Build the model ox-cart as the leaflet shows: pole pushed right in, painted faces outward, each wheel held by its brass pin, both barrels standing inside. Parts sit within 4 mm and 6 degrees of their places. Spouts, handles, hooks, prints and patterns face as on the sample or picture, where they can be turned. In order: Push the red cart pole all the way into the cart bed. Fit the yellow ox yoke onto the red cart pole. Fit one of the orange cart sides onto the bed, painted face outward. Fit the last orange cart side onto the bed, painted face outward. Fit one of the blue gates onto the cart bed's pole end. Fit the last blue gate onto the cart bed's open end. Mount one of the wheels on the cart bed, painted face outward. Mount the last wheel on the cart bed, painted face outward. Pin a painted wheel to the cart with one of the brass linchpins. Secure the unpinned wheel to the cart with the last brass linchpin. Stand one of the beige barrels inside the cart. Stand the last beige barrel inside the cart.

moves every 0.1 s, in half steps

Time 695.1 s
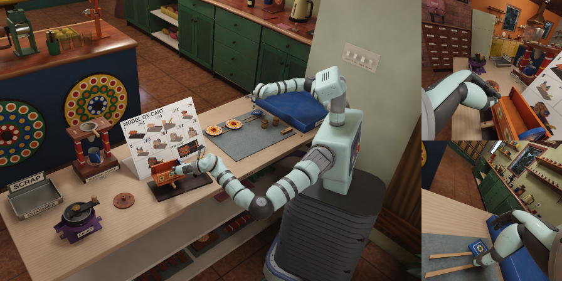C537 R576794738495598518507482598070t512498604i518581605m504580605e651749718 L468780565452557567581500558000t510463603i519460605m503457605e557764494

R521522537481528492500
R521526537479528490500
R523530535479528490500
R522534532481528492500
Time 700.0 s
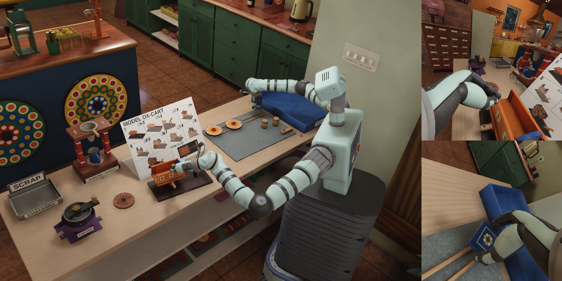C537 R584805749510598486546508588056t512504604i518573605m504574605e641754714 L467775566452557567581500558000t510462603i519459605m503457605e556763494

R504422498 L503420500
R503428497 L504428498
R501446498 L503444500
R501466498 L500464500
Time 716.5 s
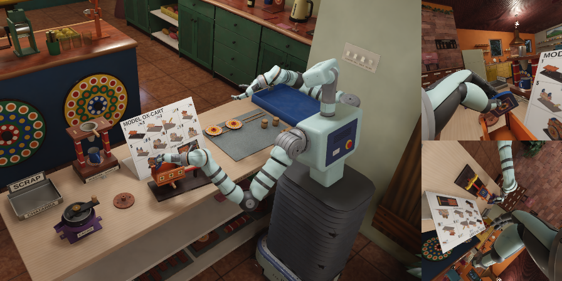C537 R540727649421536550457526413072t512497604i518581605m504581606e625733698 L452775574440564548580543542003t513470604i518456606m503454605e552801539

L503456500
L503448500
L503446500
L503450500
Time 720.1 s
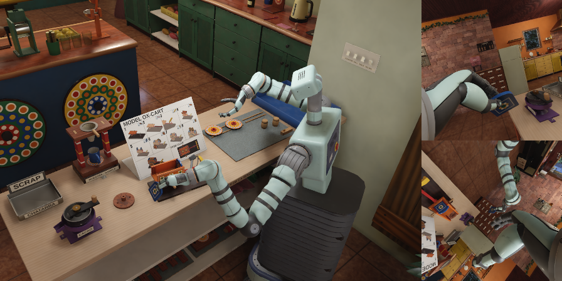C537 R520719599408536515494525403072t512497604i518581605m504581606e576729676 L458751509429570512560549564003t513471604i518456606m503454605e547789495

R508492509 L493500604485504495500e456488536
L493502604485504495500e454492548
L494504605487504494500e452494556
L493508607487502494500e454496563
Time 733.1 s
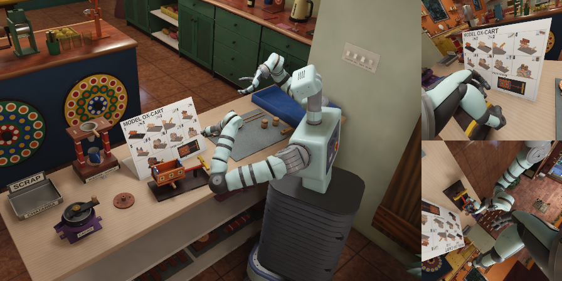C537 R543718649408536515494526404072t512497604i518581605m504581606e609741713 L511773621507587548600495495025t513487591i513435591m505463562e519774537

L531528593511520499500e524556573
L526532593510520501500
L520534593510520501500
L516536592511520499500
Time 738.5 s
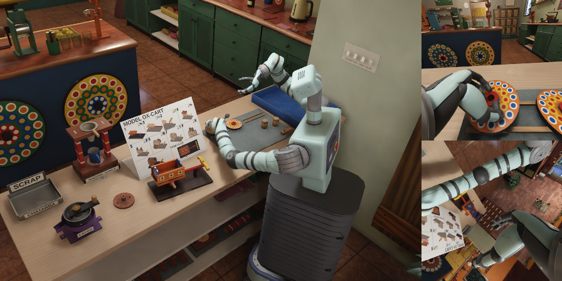C537 R543718649408536515494525403072t512497604i518581605m504581606e608741713 L517812697536575556584500446013t514478590i515442591m505463557e539782587

L501480496t501493498i501507498m500500498
Lt500492497i501508497m500500498
Lt500491497i501509497m500500498
Lt501489496i502510496
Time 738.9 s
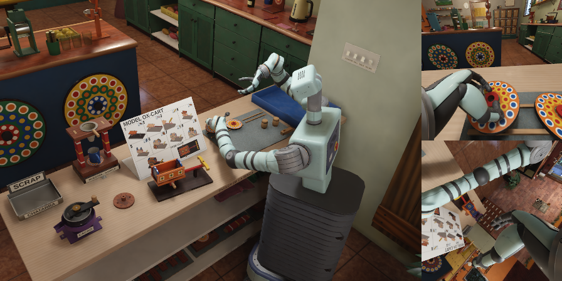C537 R543718649408536515494525403072t512497604i518581605m504581606e608741713 L517810696536575556584500446013t514479591i514442591m505463554e539782587

Lt501488495i502511495m500499498
L503494497
L502482491501496498500t501487495i502512495e492496494
L501468480503488497500e489504482
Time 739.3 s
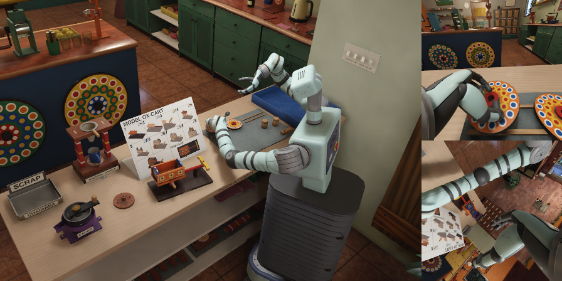C537 R543718649408536515494525403072t512497604i518581605m504581606e608741713 L517809696535574557585500447014t514478591i514442591m505462552e538782586

L502454457505478494500e487520463
L502442433508470491500e483530446
L501440419511466491500e488536440
L499448415512466492500
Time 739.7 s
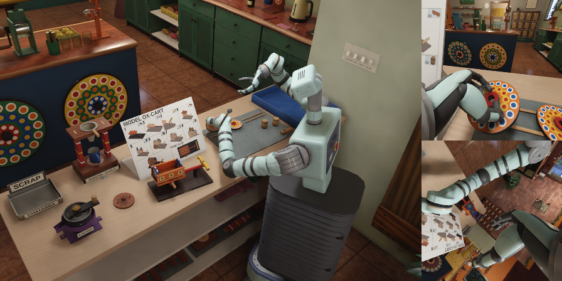C537 R543718649408536515494525403072t512497604i518581605m504581606e608741713 L516797684526569568594498466014t514478591i515442592m505462552e535788574

L497452414515466492500
L497456414518468491500
L495460414518468491500
L493464413519468493500e522540456
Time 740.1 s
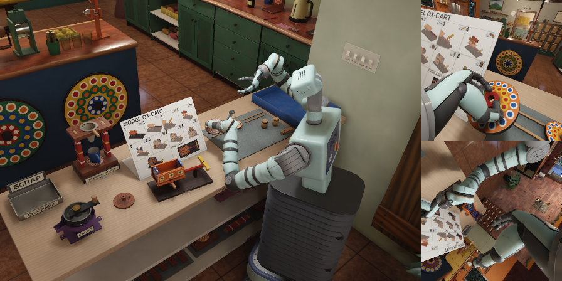C537 R543718649408536515494525403072t512497604i518581605m504581606e608741713 L515788665511558581599494491014t514478591i515442592m505462552e539799563

L493466413519470493500e523536454
L492468411522470493500e529536457
L490470413523472491500e534536458
L490474413523472491500e535534462
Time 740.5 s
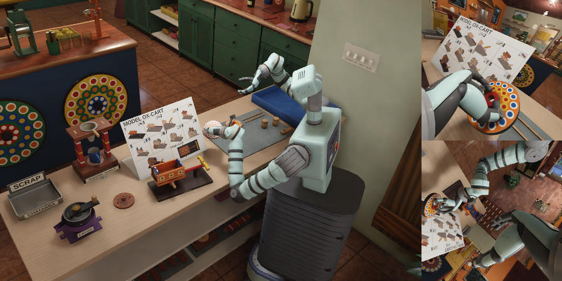C537 R543718649408536515494525403072t512497604i518581605m504581606e608741712 L512780646495544590599488511014t514478591i515442592m505462552e545807553

L489476414525472492500e537532460
L486478415525474492500e537528460
L485480413526474491500e538526459
L483482412528474492500e539524460
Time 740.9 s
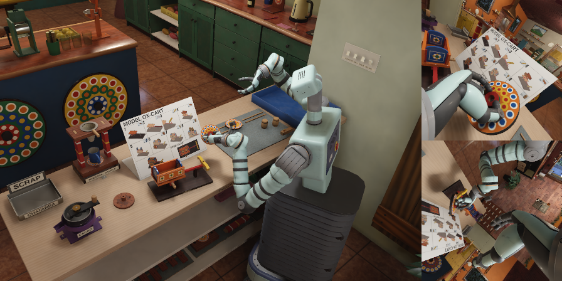C537 R543718649408536515494525403072t512497604i518581605m504581606e608741712 L509776629481529594594479526014t514478591i515442592m505462552e553813544

L480486412528474492500e547524469
L479488414528476492500e558526484
L477490412528476489500e557522486
L475494413528476489500e545514478
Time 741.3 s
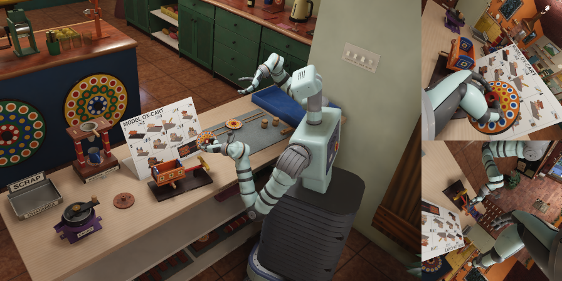C537 R543718649408536515494525403072t512497604i518581605m504581606e608741712 L503772607463509592585464538014t514478591i515442592m505462552e565819538

L473498411528476489500e537510471
L469502410529476488500e533508473
L464506409529476488500e529506478
L460512411527476486500e527504481
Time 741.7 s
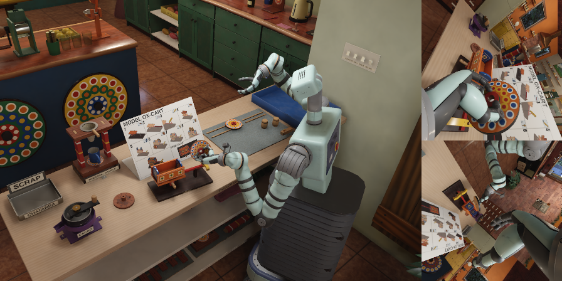C537 R543718649408536515494525403072t512497604i518581605m504581606e608741712 L495772587447494585574448542014t514478591i515442592m505462552e572821531

L456518413526478485500e523502483
L453526413526478485500e517502486
L448536419526478485500e513502490
L446546428524478484500e508502497
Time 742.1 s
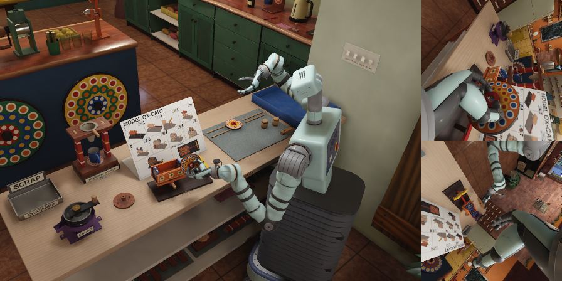C537 R543718649408536515494526404072t512497604i518581605m504581606e608741712 L484778568433485573560432541014t514478591i515442592m505462552e577821527

L444558439523480483500
L445570453521482481500
L455572472517484483500
L469570490513486485500
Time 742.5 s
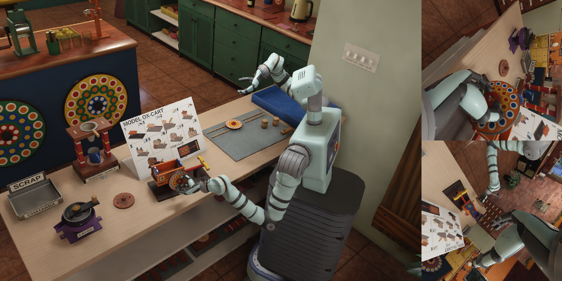C537 R543718649408536515494526404072t512497604i518581605m504581606e608741712 L472793557422483560545419536014t514478591i515442592m505462552e578822529

L483558501508492491500
L493544505503496497500e510502506
L499528504t502488495i501511495
L502516504t501492497i500507497
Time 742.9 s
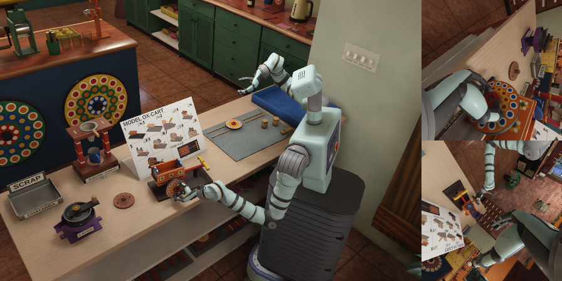C537 R543718649408536515494526404072t512497604i518581605m504581606e608741712 L469804558419484556541416535014t514478591i515442592m505462552e580822532

L502506501t501494497i500505498
hold
hold
Lt500494498i501506498
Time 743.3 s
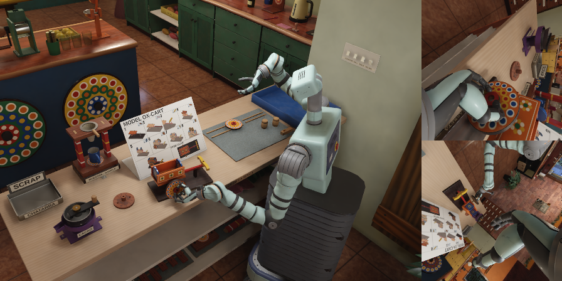C537 R543718649408536515494526404072t512497604i518581605m504581606e608741712 L469805558419485556540416535014t515478590i514442592m505462552e581822532

hold
L502496501
L503496503
hold
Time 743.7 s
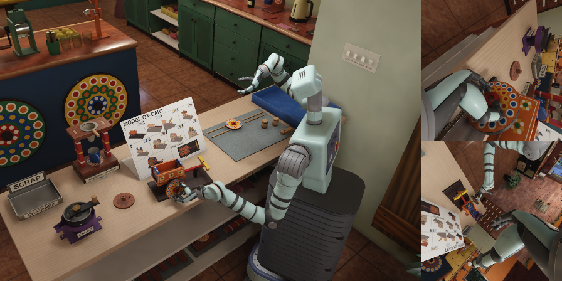C537 R543718649408536515494526404072t512497604i518581605m504581606e608741712 L469805558419485556540416535014t515478590i514442592m505462552e581822532

hold
hold
L503496500497498500500
L503496500493496502500
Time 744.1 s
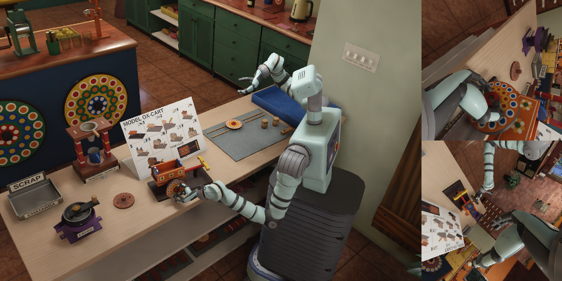C537 R543718649408536515494526404072t512497604i518581605m504581606e608741712 L469805558418485556540416537014t515478590i514442592m505462552e581822533

L500496503
L498496506499498502500
L496498507502498501500
L498500509504500501500
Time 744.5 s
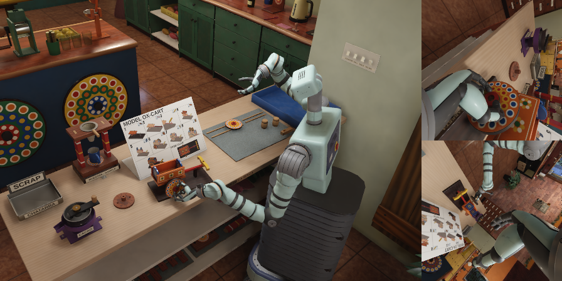C537 R543718649408536515494526404072t512497604i518581605m504581606e608741712 L468805560418485555541417538014t515478590i514442592m505462552e581823535

L499498504
L502496501502500501500
hold
hold
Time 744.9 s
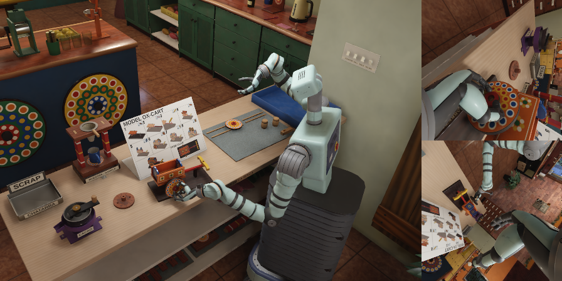C537 R543718649408536515494526404072t512497604i518581605m504581606e608741712 L468805560418484555541417537014t515478590i514442592m505462552e581823535

L498498506503500503500
L494498510507500504500
L491498516509500505500
L489498522509500505500
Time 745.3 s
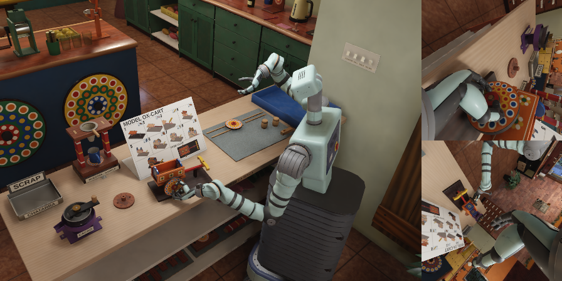C537 R543718649408536515494526404072t512497604i518581605m504581606e608741712 L466805563418478554544416533014t515478590i514442592m505462552e580823537

L492498519
L495498512
hold
L502496501
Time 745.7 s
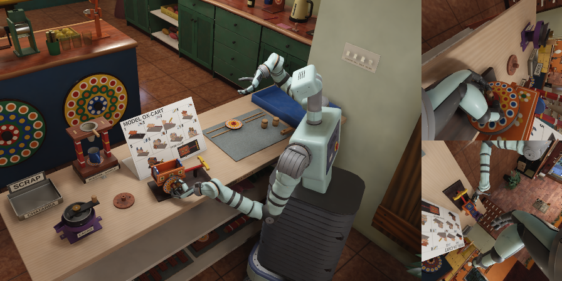C537 R543718649408536515494526404072t512497604i518581605m504581606e608741712 L465805566419477553544416531014t515478590i514442592m505462552e579823540

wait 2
Lt500496499i501505498
Lt500499500i500502500
Lt500501500i500499500
Lt500501500i500498500
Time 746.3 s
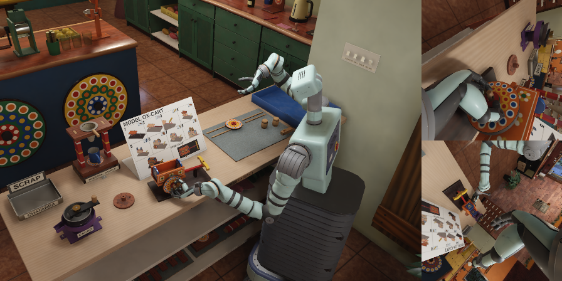C537 R543718649408536515494526404072t512497604i518581605m504581606e608741712 L465805566419477553544416531014t515478591i514442592m505462552e579823540

Lt500503500i500497500
Lt499505500i499496500m500500502
Lt499507501i499495500m500501505
Lt499505500
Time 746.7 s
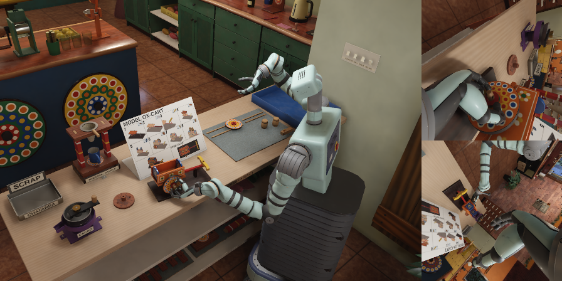C537 R543718649408536515494526404072t512497604i518581605m504581606e608741712 L465805566419477553544416531020t514483591i513438592m505463554e579823540

Lm500500505
Lm500500505
hold
L511500493m500500503
